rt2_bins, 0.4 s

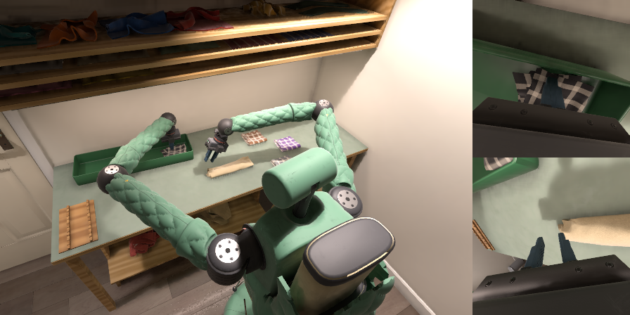R 681 60 101, 0 47 -89, -1 -89 -47, 29. L 954 194 21, 10 0 -99, -8 -100 0, 0. Base. Camera -263 420 1045, 64 -36 -68, -45 -89 4

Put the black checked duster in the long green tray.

0 128 128 128 128 128 128 188 127 134 128 127 128 135 255 128 128 128
